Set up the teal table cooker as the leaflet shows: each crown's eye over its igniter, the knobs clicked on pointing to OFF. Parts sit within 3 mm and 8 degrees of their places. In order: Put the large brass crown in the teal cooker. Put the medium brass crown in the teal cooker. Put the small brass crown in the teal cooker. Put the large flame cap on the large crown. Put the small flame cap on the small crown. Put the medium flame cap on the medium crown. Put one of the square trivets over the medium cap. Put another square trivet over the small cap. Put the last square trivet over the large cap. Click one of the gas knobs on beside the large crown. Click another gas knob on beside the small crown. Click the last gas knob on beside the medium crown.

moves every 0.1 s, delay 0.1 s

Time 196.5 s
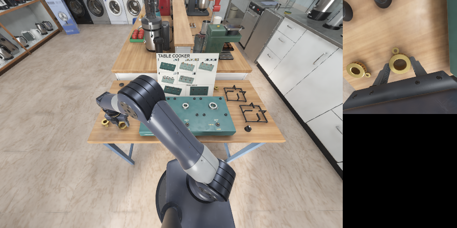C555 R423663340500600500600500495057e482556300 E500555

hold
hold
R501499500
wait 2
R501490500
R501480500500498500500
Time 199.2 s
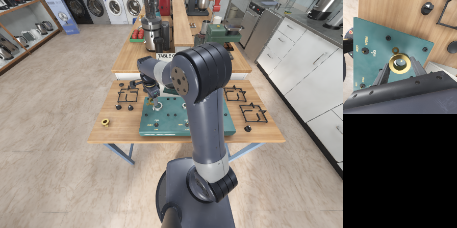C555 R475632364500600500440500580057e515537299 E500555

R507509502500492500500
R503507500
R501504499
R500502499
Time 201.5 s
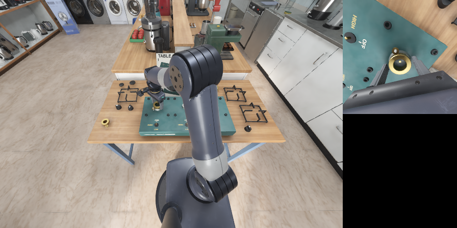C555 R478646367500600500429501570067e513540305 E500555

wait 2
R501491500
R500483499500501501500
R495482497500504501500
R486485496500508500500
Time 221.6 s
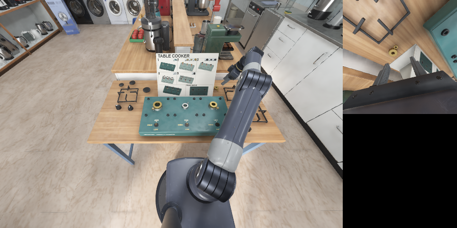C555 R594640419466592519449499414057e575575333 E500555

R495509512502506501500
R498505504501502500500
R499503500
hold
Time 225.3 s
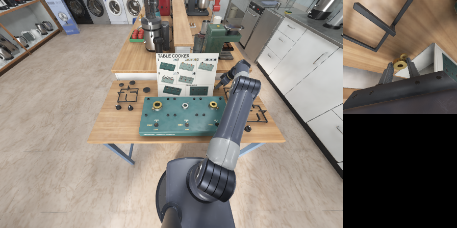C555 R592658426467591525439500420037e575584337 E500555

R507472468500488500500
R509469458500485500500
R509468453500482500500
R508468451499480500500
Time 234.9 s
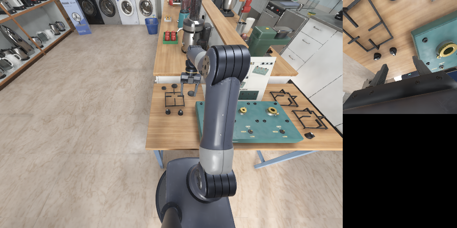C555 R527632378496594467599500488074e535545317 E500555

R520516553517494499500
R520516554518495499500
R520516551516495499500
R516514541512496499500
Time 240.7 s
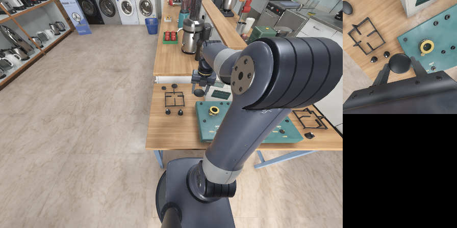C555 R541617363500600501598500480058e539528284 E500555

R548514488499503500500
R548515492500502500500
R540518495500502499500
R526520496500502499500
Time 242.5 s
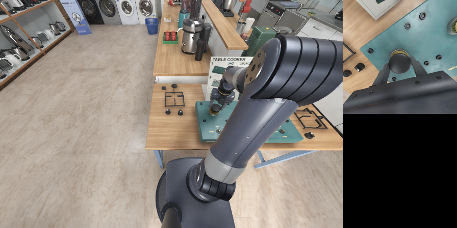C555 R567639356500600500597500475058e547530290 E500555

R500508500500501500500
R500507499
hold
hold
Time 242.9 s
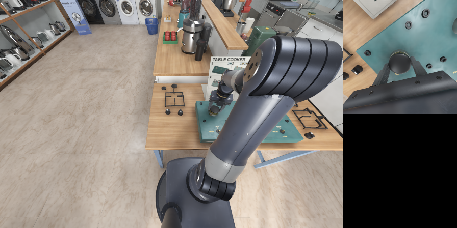C555 R567643356500600500596500474058e548531293 E500555

R500501499500499500510
hold
hold
hold
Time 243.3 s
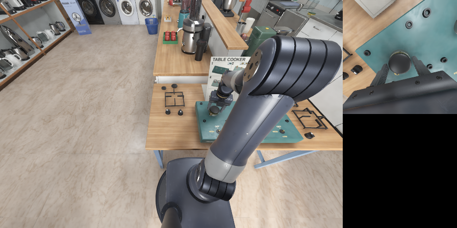C555 R567644356500600500597500475068e548531293 E500555

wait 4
R500500500
hold
hold
hold
R500491500
R499482501
R493482505
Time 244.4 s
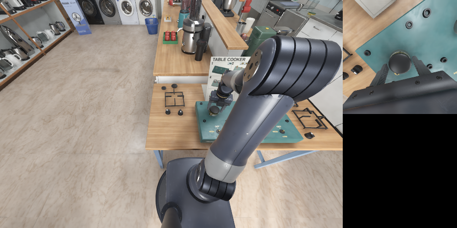C555 R567642356500600500597500475068e548531292 E500555

R486488512501498500500
R474495522501496499500
R465499531502494499500
R459502535503493500500
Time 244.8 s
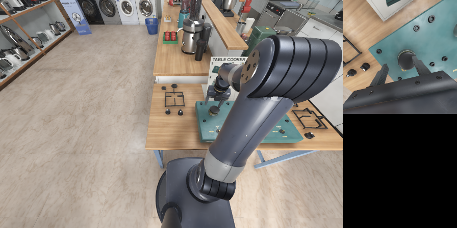C555 R561637362500600501597500477068e545531293 E500555

R458503535503493500500
R457503537503492500500
R458503537504491500500
R457503537505491500500
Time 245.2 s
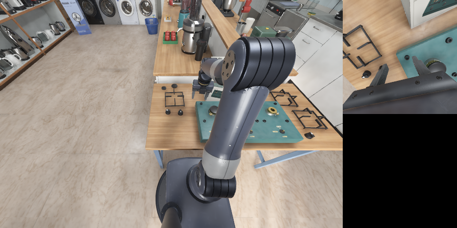C555 R543638377501600505599499488068e540535302 E500555

R457502536504491501500
R459502536504491501500
R458503537504491501500
R457503537504491501500
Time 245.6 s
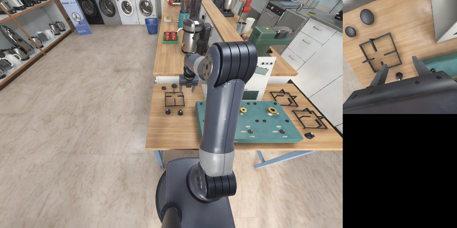C555 R524640394500599510600500502068e532541313 E500555

R457502537505491501500
R458502535504492501500
R458502536504492501500
R458503536504493501500
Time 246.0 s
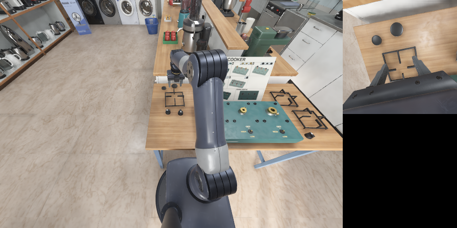C555 R505641410497599515599500515068e524552324 E500555

R460503534503494501500
R468504527503495501500
R478504518502496500500
R490504509
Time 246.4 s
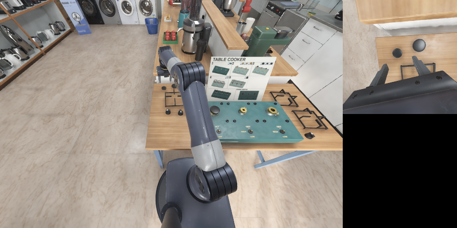C555 R488643424495598519597500524068e516567334 E500555

R497506503
R501503500501500501500
R501502499
hold
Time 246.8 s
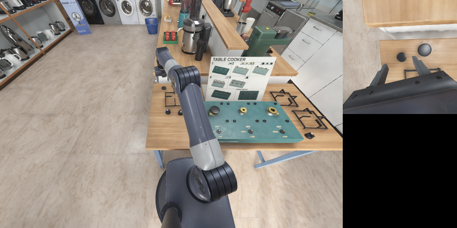C555 R485645427495598520597500526068e514571336 E500555

hold
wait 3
R502498499
hold
hold
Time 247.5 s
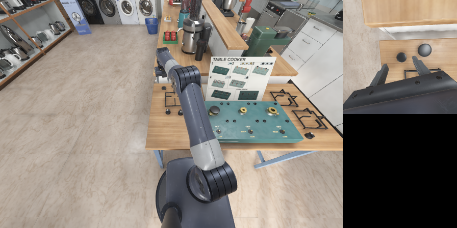C555 R485645427494598520597500526068e514571336 E500555

hold
R501506499500500500487
R502515499
R503524500
R503530500
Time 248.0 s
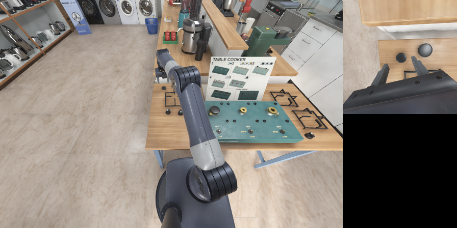C555 R485649427495598520597500526059e514572337 E500555

R501529500
R501523500
R501516499
R501510499
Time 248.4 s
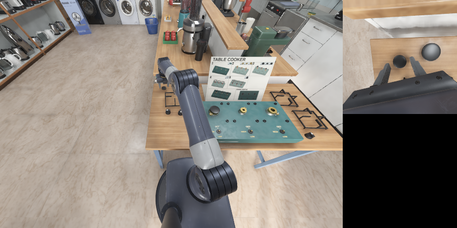C555 R486661427495598520597500526055e513577339 E500555

R500505499
hold
hold
R501499499
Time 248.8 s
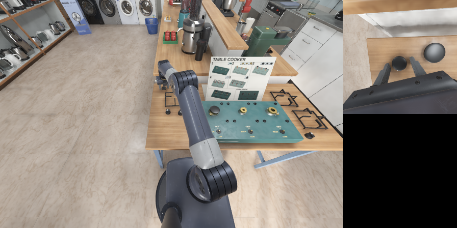C555 R486664427495598520597500526055e513578339 E500555

R501499499500500500460
R501499499500500500460
R501499499500500500460
R501499499500500500460
R501499499500500500490
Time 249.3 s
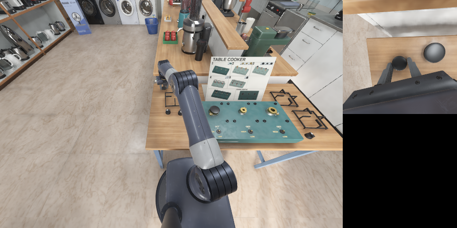C555 R486664427495598520597500526039e513578339 E500555

R501499499500500500490
R501499499500500500490
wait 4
R501489499
R501479499
R503472498501501500500
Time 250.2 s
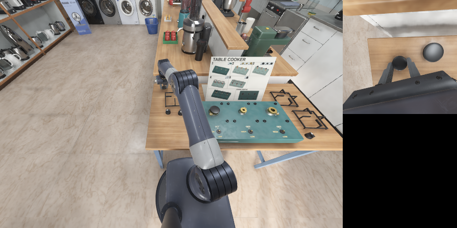C555 R486661427495598520597500526038e513577339 E500555

R507472496500503500500
R518475490500504500500
R531481482500505500500
R541486476500506501500
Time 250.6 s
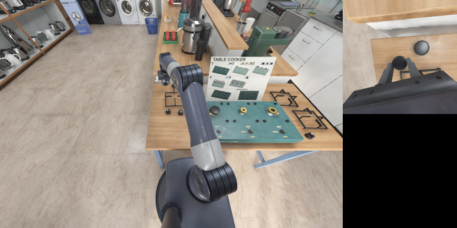C555 R491651424496598521598500522038e516569335 E500555

R547489473500507500500
R550490472499508500500
R548491472499508500500
R549492472500508500500
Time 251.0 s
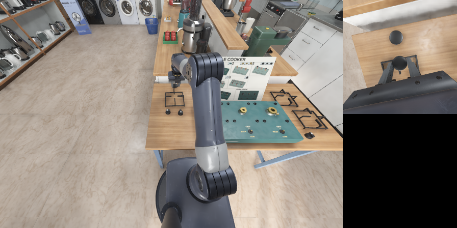C555 R511646413497598521599501511038e525554326 E500555

R550492471500509499500
R549491472499510499500
R548491473500509500500
R548492472500509500500
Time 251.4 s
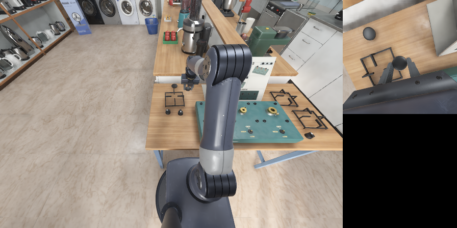C555 R532643401500598521600500497038e535544317 E500555

R549492472500510500500
R549491472499510500500
R548491472499510499500
R549492472500510499500
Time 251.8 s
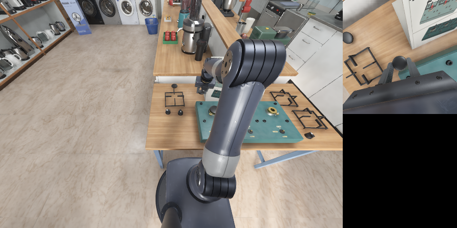C555 R553640389503598520598501483038e543537307 E500555

R550492472500509500500
R549492472500509500500
R548492471500509499500
R547491472500509499500
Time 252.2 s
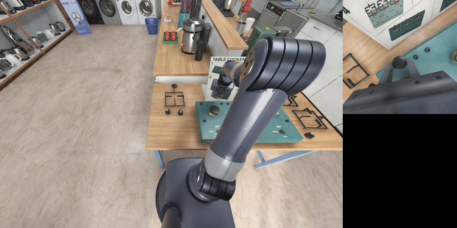C555 R575636377506598520595501469038e549533298 E500555

R549491472499508500500
R549492472499508500500
R549492472500508499500
R545493474500507499500
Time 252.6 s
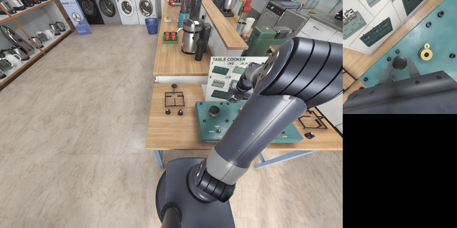C555 R596633365508598519590501457038e555532291 E500555

R541496476500505500500
R529503484500504500500
R517509490
R507510496499501499500
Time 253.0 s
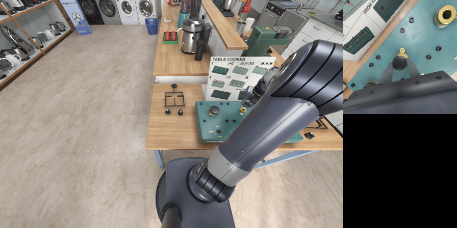C555 R611633356509598518587501450038e560532288 E500555

R502509499
R499506500
R499503500
hold
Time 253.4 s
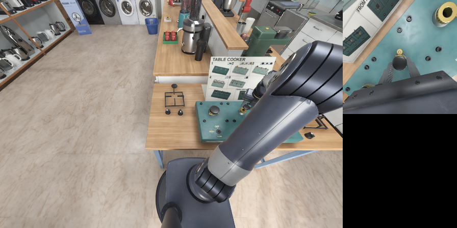C555 R612637355510598517587500450038e562533290 E500555

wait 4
R499500500
hold
hold
hold
R499505499501500500500
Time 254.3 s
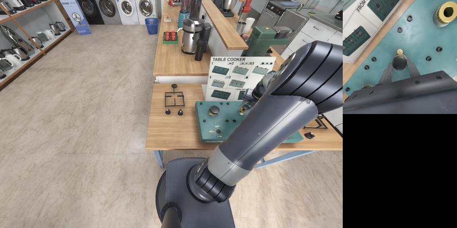C555 R612637356510598517587500450038e562533290 E500555

R499510499
R500511500
R500510500
R500508499
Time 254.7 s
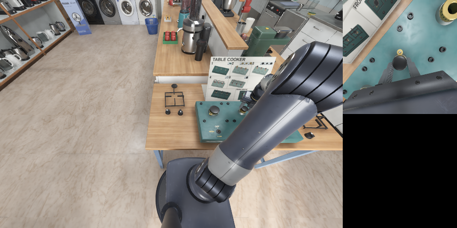C555 R612641356510598518587500450038e563533291 E500555

R500507499
hold
hold
R500501500500500500511
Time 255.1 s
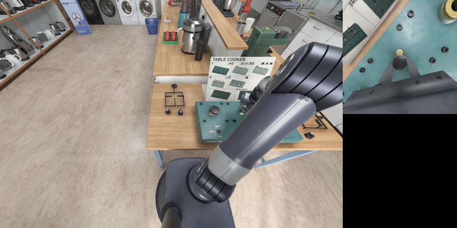C555 R612643356510598518587500450038e564534292 E500555

hold
hold
hold
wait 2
R500491499500500500517
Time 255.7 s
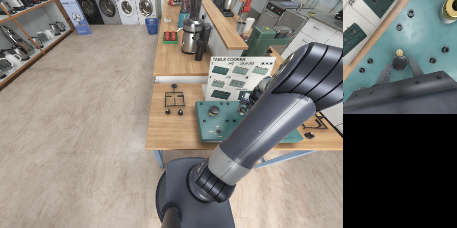C555 R612643356510598518587500450049e564534293 E500555

R498484500
R493483502500499500500
R485487506500498500500
R473493511500496500500
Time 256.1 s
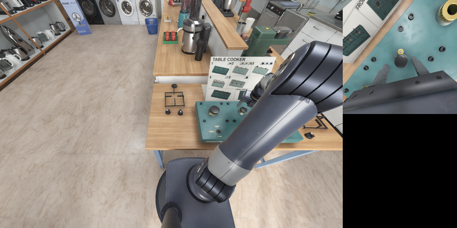C555 R611638356510598518587500451066e561533290 E500555

R461498516500494500500
R454501519500493500500
R452502521500492500500
R451502521500492501500
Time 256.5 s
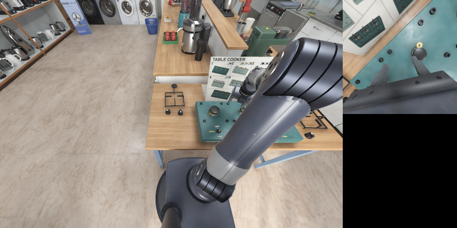C555 R595637363509598519591500458066e555531291 E500555

R450502521500491501500
R451502520500490500500
R452502521500490500500
R453502522500490501500
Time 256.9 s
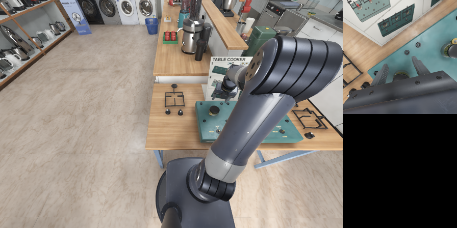C555 R574638372507598520596499471066e549532294 E500555

R453502524500490501500
R454502527501490501500
R456502529501489501500
R458502532500489501500
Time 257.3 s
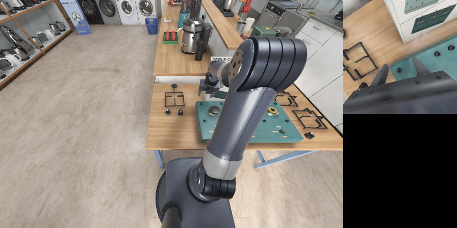C555 R553639383503598520599500485066e543534301 E500555

R460502533500490500500
R462503535501490500500
R463502537501490501500
R466502538500491501500
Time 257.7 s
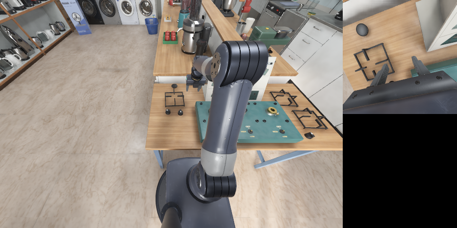C555 R535640398500598521600499501066e537541312 E500555

R467502540500491500500
R468502541501491500500
R468502541501491501500
R469503540501493501500
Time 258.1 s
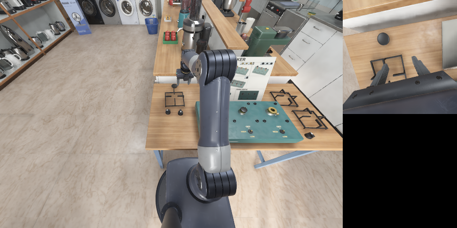C555 R520641415497598520599500515066e531552325 E500555

R472503536501494500500
R479503528501495500500
R486504518501497500500
R494505508
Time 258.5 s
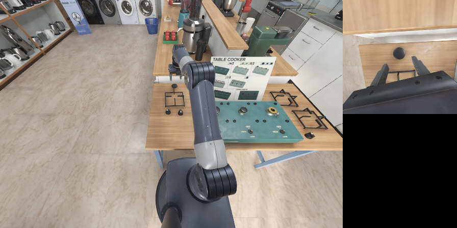C555 R508643431495598520597500525066e525569337 E500555

R499505502
R501503500
hold
hold
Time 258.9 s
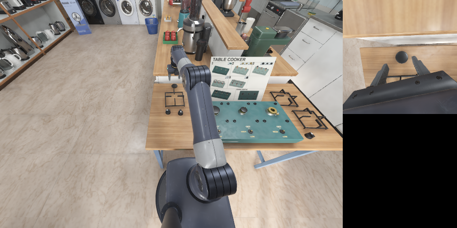C555 R506646433495598520597500526066e524572339 E500555

R501499499
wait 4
R501499499
hold
hold
R502506499
R502514499500499501500
R503525500
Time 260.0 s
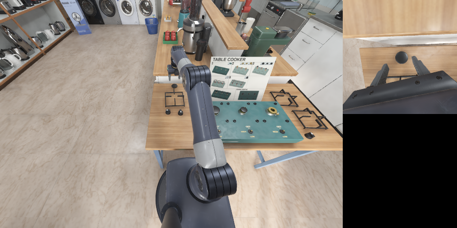C555 R507647434495598520597500526066e524573340 E500555

R503530500
R502529499
R501522499500500500500
R500516499
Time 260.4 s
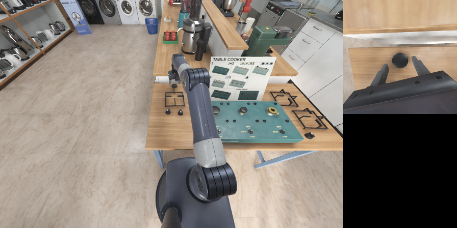C555 R507659434494598520596500526066e525577342 E500555

R500512499
R500505500
R501501499
hold
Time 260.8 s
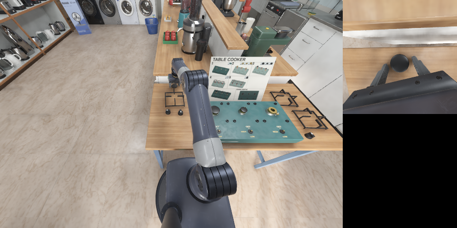C555 R507664434494598520596500526066e524579343 E500555

R501499499
R501499499500500500460
R501499499500500500460
R500499499500500500460
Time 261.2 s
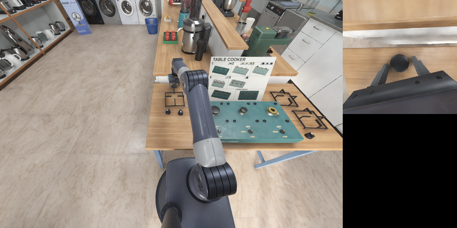C555 R507665434494598520596500526061e524579343 E500555

R500499499500500500460
R500499499500500500490
R501499499500500500490
R501499499500500500490
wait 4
R501490499
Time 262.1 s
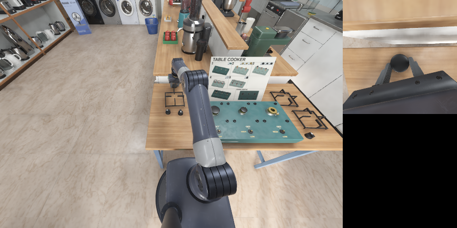C555 R507664434494598520596500526048e524579343 E500555

R501480499
R501467499
R502461498
R507464491
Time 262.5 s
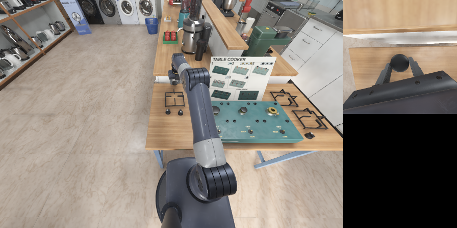C555 R507655433494598520596500526048e525576341 E500555

R514472481
R522479469
R529485461
R533489456
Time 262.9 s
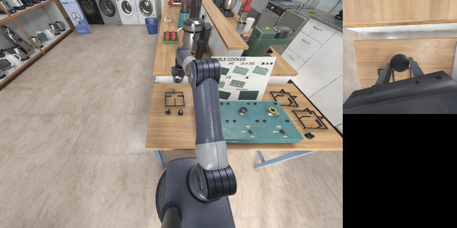C555 R514644424494598520596500527048e528562334 E500555

R534491454
R534492455
R535493457
R538493459
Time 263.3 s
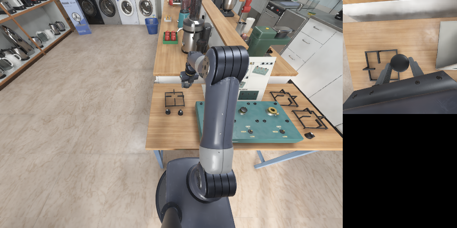C555 R529640405494598520596500526048e535546319 E500555

R541493461
R544494464
R546494467
R548494471
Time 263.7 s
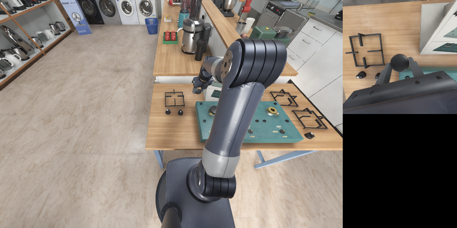C555 R547638389494598520596501527048e542537306 E500555

R550495475
R551496480
R552496483
R553496485
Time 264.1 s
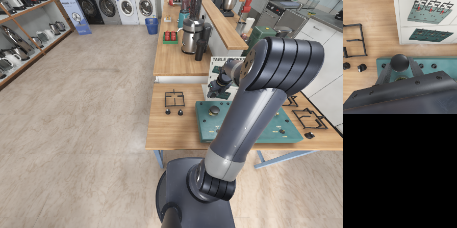C555 R569636378494598520596501527048e550534299 E500555

R554495486
R554496486
R554496485
R554496486
